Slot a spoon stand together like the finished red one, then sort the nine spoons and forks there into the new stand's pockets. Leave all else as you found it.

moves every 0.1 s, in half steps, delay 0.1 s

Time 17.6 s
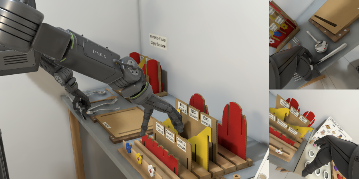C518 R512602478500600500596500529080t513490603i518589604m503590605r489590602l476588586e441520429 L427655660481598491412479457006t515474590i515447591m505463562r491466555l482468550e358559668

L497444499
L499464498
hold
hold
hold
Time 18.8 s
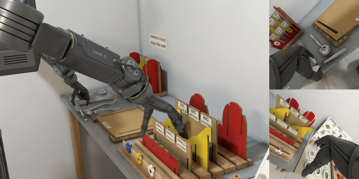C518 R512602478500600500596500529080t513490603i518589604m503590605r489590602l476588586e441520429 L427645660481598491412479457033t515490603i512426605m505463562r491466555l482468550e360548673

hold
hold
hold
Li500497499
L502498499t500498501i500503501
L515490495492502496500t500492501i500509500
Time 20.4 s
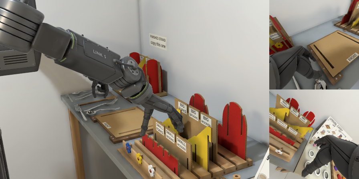C518 R513602478500600500596500529080t513490603i518589604m503590605r489590602l476588586e441520429 L455633653498586449405483475021t513486605i513441605m506463562r491466555l482468550e370552675

L582464492462508481500t501495499i501509498m500500499r500500499l500499499
L583462495461508479500t500497500i499500500m500500501r501500500l500499500
L581462496464508480500t500496500i500501500m500501500r501500500
L573466497466506482500t500492499i500504499m500500499r500500499l500500499
L563470498472506486500t500501500i500498500m499500500r499500500l500501500
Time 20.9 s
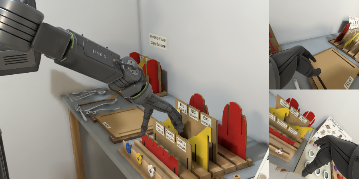C518 R512602478500600500596500529080t513490603i518589604m503590605r489590602l476588586e441520429 L474625651505568427401491485013t513480604i513445605m506463562r492466555l482467550e378569669

L539480497482504491500t500500501i500496501m500500501
Lm500500501r500500501l500500501
L502498499
hold
hold
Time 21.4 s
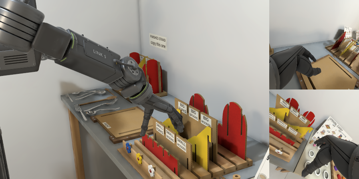C518 R512602478500600500596500529080t513490603i518589604m503590605r489590602l476588586e441519429 L481622650506560420401495489014t513479605i513443606m505463562r492466555l482467550e386576665

L498498501
R498490501e502494499 L498490501e500492500
R498476501e500478500 L498476501e500478500
R497458499e500462500 L498458501e498462501
R497444499e498450501 L497444499e497450503
R497440499e498448501 L497442499e497448503
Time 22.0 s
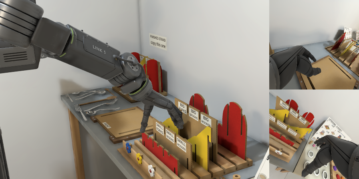C518 R513600478500600500596500529080t513490603i518589604m503590605r489590602l476588586e440516429 L481619650506560420401495488014t513479605i513443606m505463562r492466555l482467550e385573665

R498448501e500452500 L497450499e500452500
R498452501e502454499 L498452501e500454500
R498454501e502456499 L498452501e500454500
R498454501e502456499 L498454501e499454498
R497454499e502454499 L498454501e501454497
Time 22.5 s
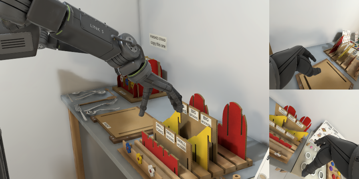C518 R513587478500600500596500529080t513490603i518589604m503590605r489590602l476588586e440505429 L481606650506560420401495488014t513479605i513443606m505463562r492466555l482467550e385562666

R497452499e502454499 L497452499e501452497
R497458499e504458499 L497456499e503454497
R498470501e504470499 L497470499e503466495
Le503482497
hold
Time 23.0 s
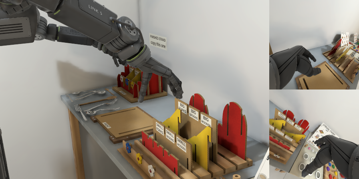C518 R513577478500600500596500529080t513490603i518589604m503590605r489590602l476588586e441495429 L481597650506560420401495488014t513479605i513443606m505463562r492466555l482467550e385551665

hold
hold
L498498501
hold
B500501504
B500504516
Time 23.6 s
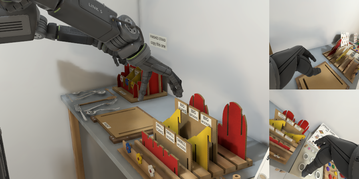C518 R513577478500600500596500529080t513490603i518589604m503590605r489590602l476588586e441495429 L481596650506560420401495488014t513479605i513443606m505463562r492466555l482467550e386551665

B500508534
B499512549
B499515560
B499517565
B499517565
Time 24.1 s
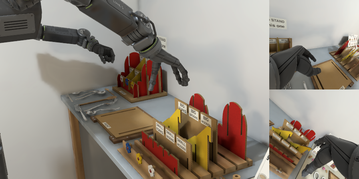C518 R520577505500600500590500544080t513490603i518589604m503590605r489590602l476588586e455495442 L461597669519560422404495472014t513479605i513443606m505463562r492466555l482467550e368551668

B499515560
B499512550
B500508535
B500504517
hold
